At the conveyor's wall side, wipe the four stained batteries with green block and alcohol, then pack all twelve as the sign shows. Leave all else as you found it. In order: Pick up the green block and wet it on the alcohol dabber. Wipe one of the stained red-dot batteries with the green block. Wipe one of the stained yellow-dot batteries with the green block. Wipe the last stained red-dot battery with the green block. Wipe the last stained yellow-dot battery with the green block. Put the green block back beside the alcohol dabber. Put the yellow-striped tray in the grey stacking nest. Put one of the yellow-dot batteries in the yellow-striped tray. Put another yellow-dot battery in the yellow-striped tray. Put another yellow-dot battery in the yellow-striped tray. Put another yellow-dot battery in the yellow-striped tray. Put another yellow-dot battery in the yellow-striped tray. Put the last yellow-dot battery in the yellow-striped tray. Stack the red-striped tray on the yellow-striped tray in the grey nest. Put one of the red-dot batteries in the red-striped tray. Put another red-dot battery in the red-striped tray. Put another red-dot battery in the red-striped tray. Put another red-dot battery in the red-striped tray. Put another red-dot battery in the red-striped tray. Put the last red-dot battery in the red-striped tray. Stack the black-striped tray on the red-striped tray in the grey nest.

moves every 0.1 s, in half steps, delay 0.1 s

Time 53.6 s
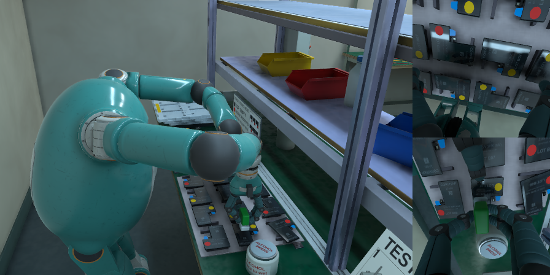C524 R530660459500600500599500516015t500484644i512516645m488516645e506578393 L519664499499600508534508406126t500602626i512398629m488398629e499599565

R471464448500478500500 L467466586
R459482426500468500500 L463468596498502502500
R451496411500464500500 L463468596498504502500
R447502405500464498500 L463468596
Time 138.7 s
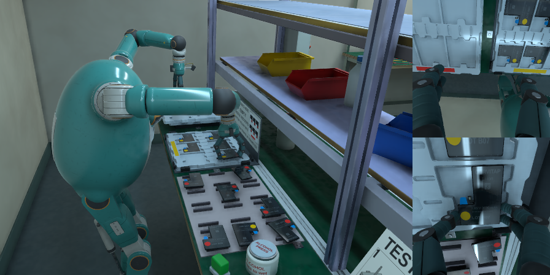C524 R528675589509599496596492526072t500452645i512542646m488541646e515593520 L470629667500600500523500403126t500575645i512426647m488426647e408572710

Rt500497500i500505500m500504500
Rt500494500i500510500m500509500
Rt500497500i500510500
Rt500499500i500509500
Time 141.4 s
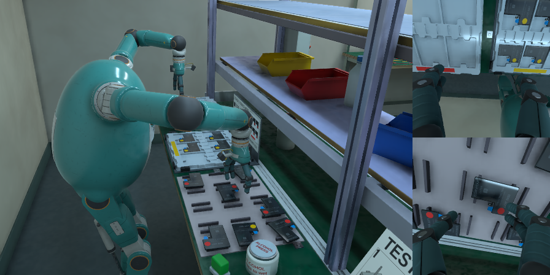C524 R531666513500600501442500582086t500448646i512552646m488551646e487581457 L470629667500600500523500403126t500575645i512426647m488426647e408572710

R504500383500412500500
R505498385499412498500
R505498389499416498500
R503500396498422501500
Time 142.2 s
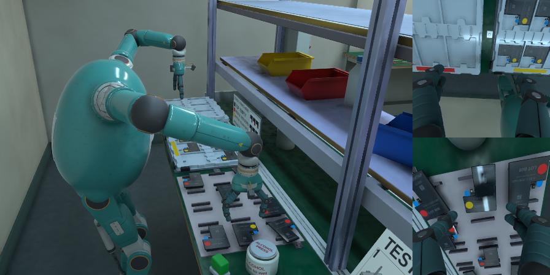C524 R533667470500600501401500487086t500448646i512552646m488551646e469577445 L470629667500600500523500403126t500575645i512426647m488426647e408572710

hold
hold
hold
R501512504499500503500
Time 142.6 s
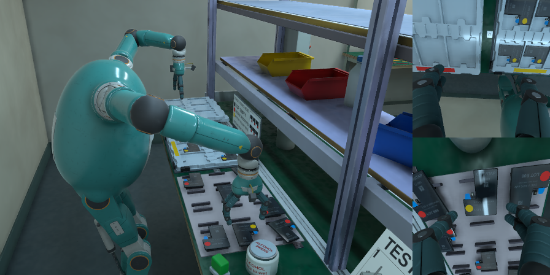C524 R533668469500600500401500485086t500448646i512552646m488551646e469577445 L470629667500600500523500403126t500575645i512426647m488426647e408572710

R504526505498498505500
R503534503498498505500
R501532502e518508508
R500526500
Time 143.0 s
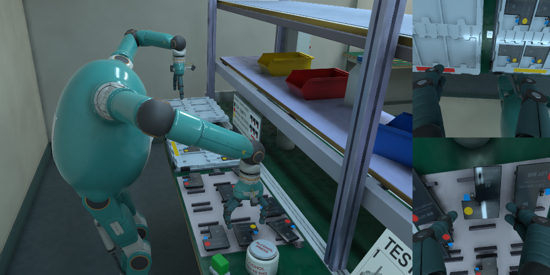C524 R534674470497600499401497484086t500448646i512552646m488551646e472580446 L470629667500600500523500403126t500575645i512426647m488426647e408572710

R500520500
R497516499
R500506500
hold
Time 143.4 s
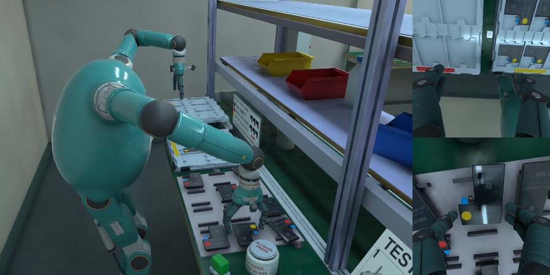C524 R534678470497600499401497484086t500448646i512552646m488551646e474581447 L470629667500600500523500403126t500575645i512426647m488426647e408572710

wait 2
Rt500504500i500494500m500494500
hold
Ri500494500
Rt500502500i500494500m500494500
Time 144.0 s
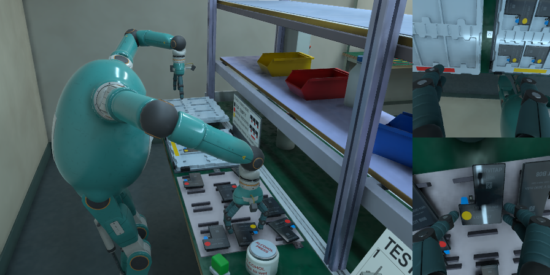C524 R534678470498600499401497484079t500451646i512547646m488547646e474581447 L470629667500600500523500403126t500575645i512426647m488426647e408572710

Rt500502500i500495500m500495500
Rt500503500i500495500m500495500
Rt500503500i500495500m500495500
Rt500499500i500499500m500499500
Rt500503500i500497500m500497500
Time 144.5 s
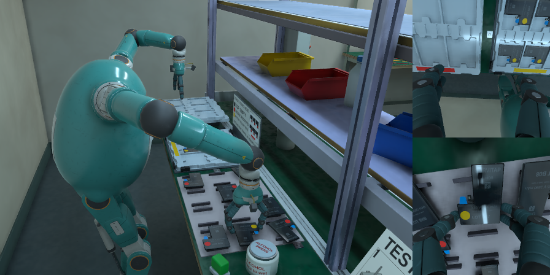C524 R534678470498600499401497484072t500452645i512542646m488542646e474581447 L470629667500600500523500403126t500575645i512426647m488426647e408572710

Rt500508500i500495500m500495500
Rt500511500i500494500m500494500
Ri500494500
Ri500492500m500492500
Rm500492499
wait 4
R500492500
R500476500
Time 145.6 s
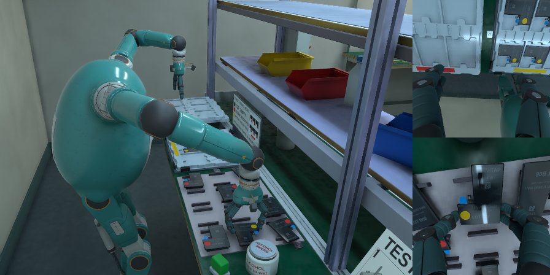C524 R534677470498600499401497484070t500453646i512541647m488541646e474581447 L470629667500600500523500403126t500575645i512426647m488426647e408572710

R498462505500502500500
R494456513500508500500
R487464533500526500500
R477480562501552502500
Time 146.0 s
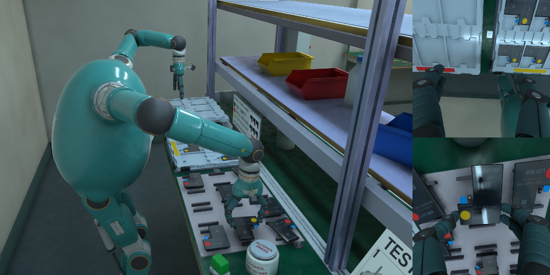C524 R533671471498600499401498486070t500453646i512541647m488541646e471578446 L470629667500600500523500403126t500575645i512426647m488426647e408572710

R468494585501570502500
R462500598500580500500
R459500601500584500500
R460500603500586500500
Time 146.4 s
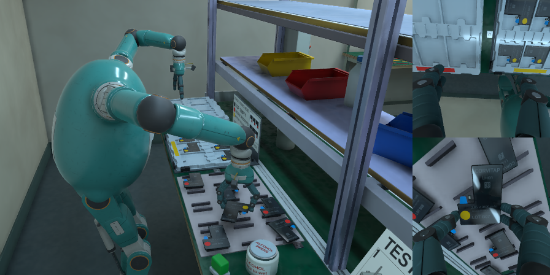C524 R527668487497600500405497532070t500453646i512541647m488541646e472578447 L470629667500600500523500403126t500575645i512426647m488426647e408572710

R460500603501586502500e536502521
R460502603503586501500
R462500602502586499500
R460500603500586500500
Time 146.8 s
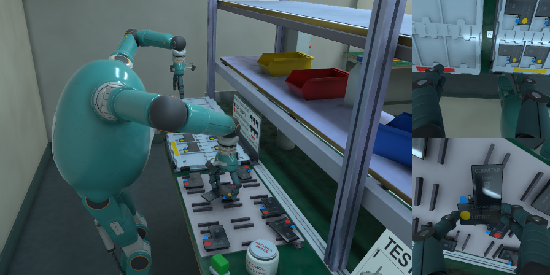C524 R518668510498600502442497581070t500453646i512541647m488541646e480579451 L470629667500600500523500403126t500575645i512426647m488426647e409572710

R460500603501586502500
R460500603503586501500
R461500600502586499500e564518566
R459500601500588500500
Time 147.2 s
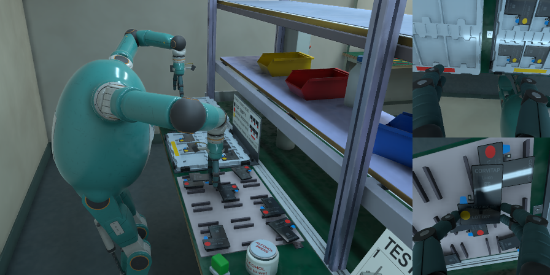C524 R509668532499600503501497600070t500453646i512541647m488541646e492583461 L470629667500600500523500403126t500575645i512426647m488426647e408572710

R460500603501588502500
R462500607502588499500
R461502605502588499500
R460500607502590499500
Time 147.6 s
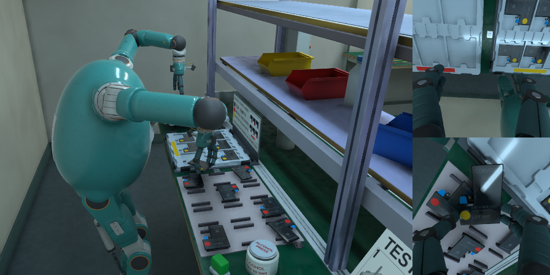C524 R500668554501600502560497580070t500453646i512541647m488541646e506589480 L470629667500600500523500403126t500575645i512426647m488426647e408572710

R460500603502588499500e535522619
R468506579498566494500
R482512548493540488500
R491516523492520486500
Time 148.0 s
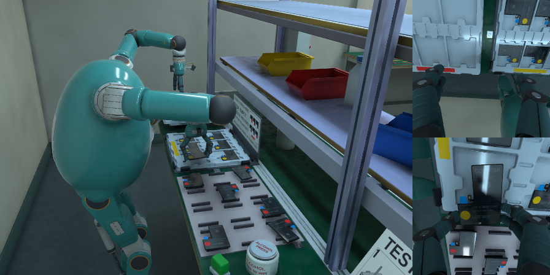C524 R492668575504600500594496533070t500453646i512541647m488541646e514594504 L470629667500600500523500403126t500575645i512426647m488426647e408572710

R497512508494508490500
R500506500496500495500
hold
hold
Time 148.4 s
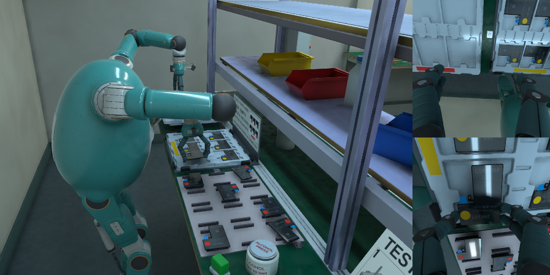C524 R491671578511599495596490525070t500453646i512541647m488541646e515596513 L470629667500600500523500403126t500575645i512426647m488426647e408572710

hold
hold
R505506507503500501500
R509514514505500502500
R508518510505500502500
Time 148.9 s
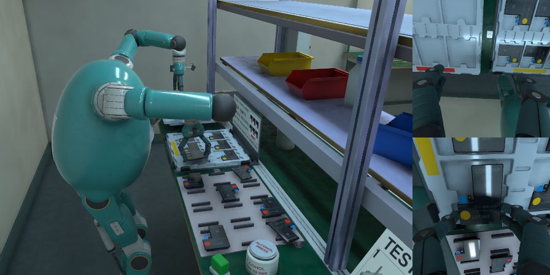C524 R492672579511599496596490525070t500453646i512541647m488541646e515596513 L470629667500600500523500403126t500575645i512426647m488426647e408572710

R502518506
R499512503
R499504503
hold
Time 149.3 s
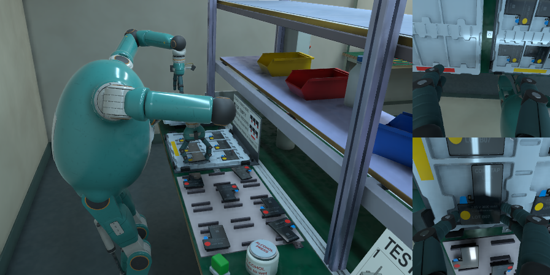C524 R492675580510599498596491525070t500453646i512541647m488541646e515599513 L470629667500600500523500403126t500575645i512426647m488426647e408572710

hold
Rt500505500i500496500m500496500
Rt500499500i500499500m500499500
Rt500498500i500502500m500502500
Rt500497500i500503500m500503500
Rt500497500i500505500m500504500
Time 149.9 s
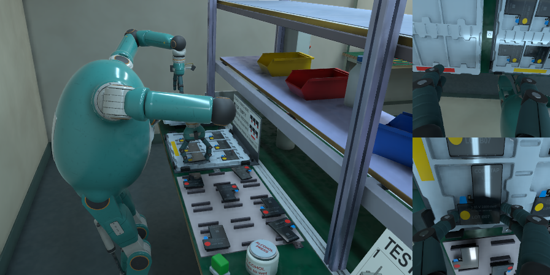C524 R492675580510600498596491525073t500452646i512541647m488541646e515599513 L470629667500600500523500403126t500575645i512426647m488426647e408572710

R501502502t500494500i500510500m500509500
Rt500493500i500512500
Rt500493500i500507500
Ri500502500
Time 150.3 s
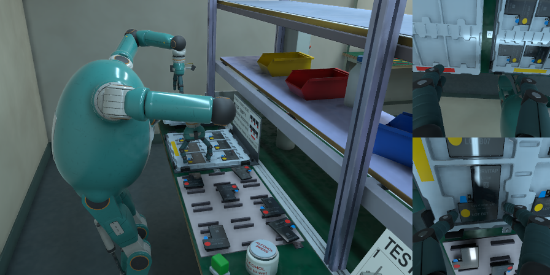C524 R492675580510599498596491525084t500448646i512550647m488549647e515599513 L470629667500600500523500403126t500575645i512426647m488426647e408572710

Rt500496499
Rt500496499
hold
R497496499
R497486499
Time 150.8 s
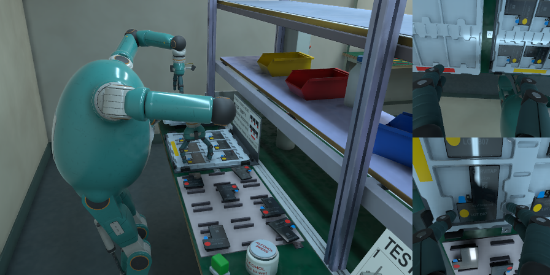C524 R493675580510600498596491525089t500445645i512552647m488551646e515599513 L470629667500600500523500403126t500575645i512426647m488426647e408572710

R497472499
R500460500
R500460500t500503500
R500470500t500505500
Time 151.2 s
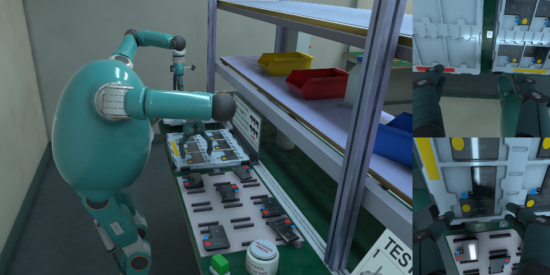C524 R492668580510599498596491525092t500442645i512552647m488551646e515595513 L470629667500600500523500403126t500575645i512426647m488426647e408572710

R500482500
hold
hold
hold
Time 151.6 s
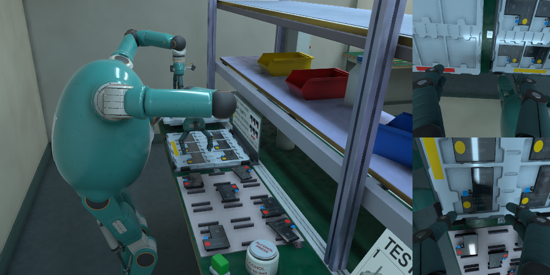C524 R492665580510599498596491525087t500447645i512552647m488551646e515593513 L470629667500600500523500403126t500575645i512426647m488426647e408572710

hold
B500503500
B499508500
B498512500
B498516500
B498520499
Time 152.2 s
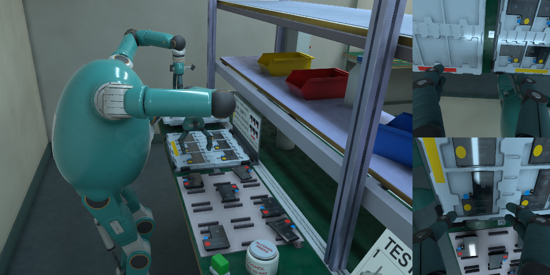C524 R491665583510599498596491525087t500447645i512552647m488551646e514593515 L469629669500600500523500403126t500575645i512426647m488426647e407572712

B497523499
B496526499
B496529500
B496531499
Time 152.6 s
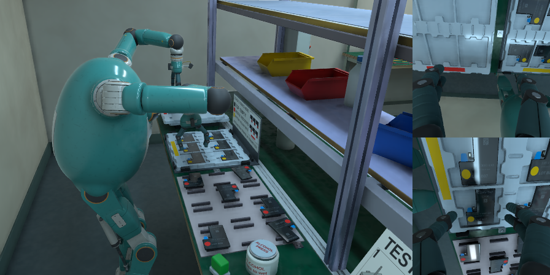C524 R488665591510599498597491525087t500447645i512552647m488551646e510593524 L466629678500600500523500403126t500575645i512426647m488426647e404572722

B496533499
B495535499
B495537499
B495538499
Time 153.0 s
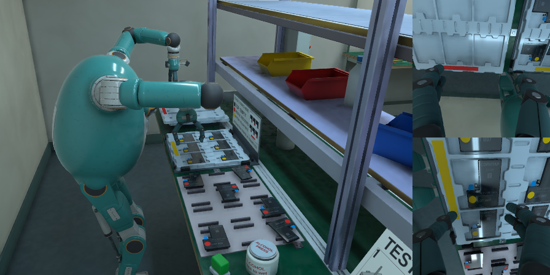C524 R483665605510599498597491524087t500447645i512552647m488551646e505593537 L461629691500600500522500403126t500575645i512426647m488426647e400572735

B495539499
B495539499
B495538499
B495538499
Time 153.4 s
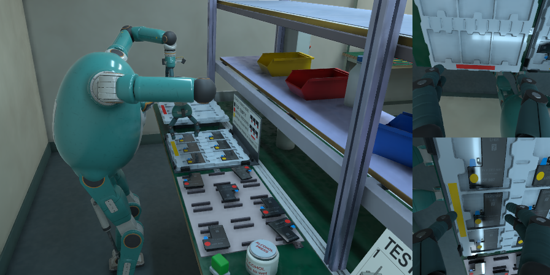C524 R477665620510599498597491524087t500447645i512552647m488551646e499593553 L455629707500600500522500402126t500575645i512426647m488426647e394572751

B495537500
B495536500
B496533499
B496531499
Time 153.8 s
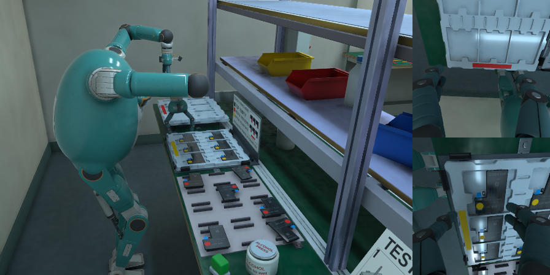C524 R471665635510599498597491524087t500447645i512552647m488551646e493593568 L450629722500600500522500402126t500575645i512426647m488426647e389572766

B496529499
B497526499
B497522499
B498519500
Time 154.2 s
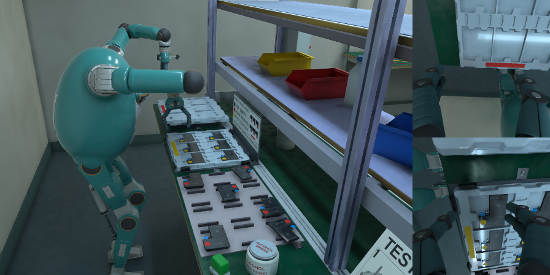C524 R467665647510599498597491524087t500447645i512552647m488551646e489593579 L446629734500600500522500402126t500575645i512426647m488426647e385572778

B498516500
B498512500
B499508500
hold
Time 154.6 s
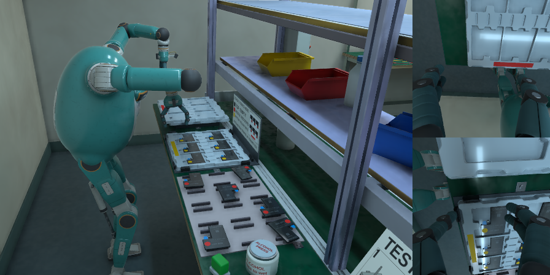C524 R464665654510599497597491524087t500447645i512552647m488551646e486593586 L443629741500600500522500402126t500575645i512426647m488426647e382572784

hold
hold
hold
hold
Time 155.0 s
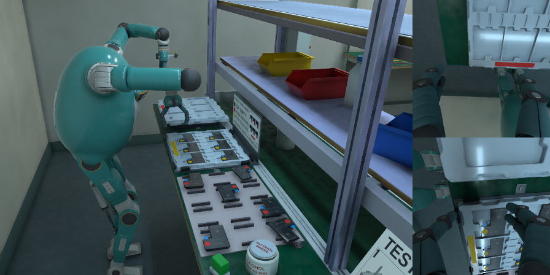C524 R464665654510599498597491524087t500447645i512552647m488551646e486593587 L443629741500600500522500402126t500575645i512426647m488426647e382572785

hold
hold
R504494500500500506500t500498500i500502499m500503500 L504500500496500500500
R510484503499500513500t500490500i500510499m500511500 L508500503488500498500
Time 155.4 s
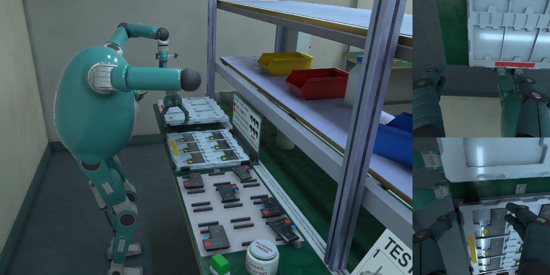C524 R464665654510599498597491524087t500447645i512552647m488551646e486593587 L443629741500600500522500402126t500575645i512426647m488426647e382572785

R517472504498500522500t500482501i500519500m500519501 L510502504481500495500
R522466506498502529500t500480500i500520500m500518500 L517508506476500493500
R526468511499504530500t500486500m500513500 L536526509480500493500
R526474516500508528500 L554548511488500496500
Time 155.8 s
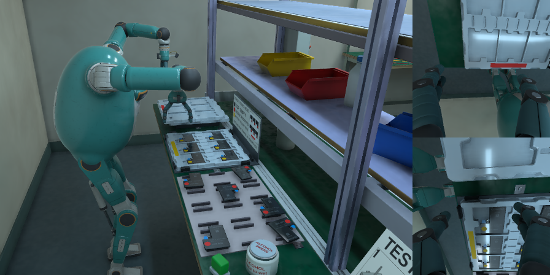C524 R467660655495600497597506523121t500431646i512569647m488568647e486591584 L446629742503599487521487403126t500575645i512426647m488426647e378571785

R523480519501520519500m500502500 L566566510
R518488519500530506500 L568574509499498498500
R516492519500536500500t500501500 L564572509
R517494521502538499500 L557566508
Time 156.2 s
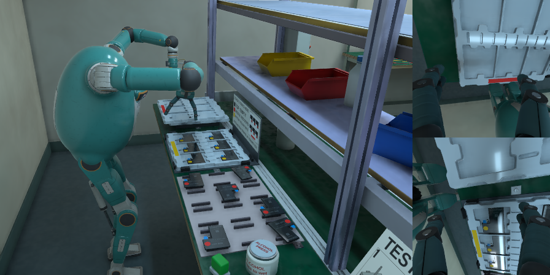C524 R472655659481598499598519510126t500424645i512574647m488574647e486592584 L459642744505598482522481404126t500575645i512426647m488426647e388579786

R520498524502536499500 L543550505
R520500524500536500500 L529534503
R519500525499538498500 L514514503
R517500526499538498500
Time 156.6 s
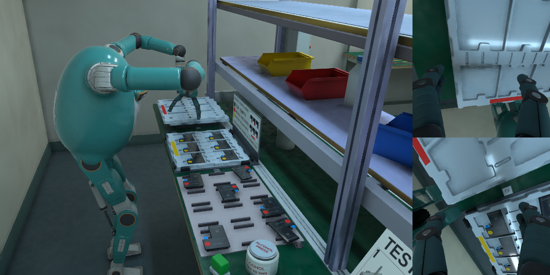C524 R476655664481598504597520483126t500425645i512574647m488574647e486592586 L469653745505598482522481404126t500575645i512426647m488426647e397587786

R517500526500536500500e501494513
R519500525502536499500e501494513
R519500527502536499500e501496513
R519500525500536500500 L500500500
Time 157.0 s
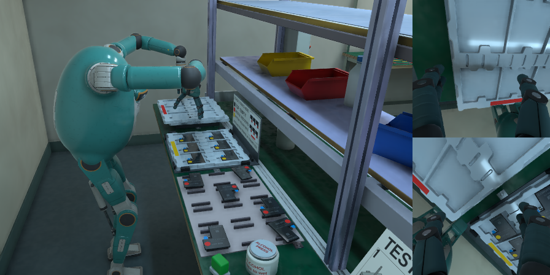C524 R479655670483598509588519457126t500425645i512574647m488574647e486591589 L469654745505598482522481404126t500575645i512426647m488426647e397587786

R519500525500536500500
R519500525502538499500
R519500525502538499500
R519500527500536500500
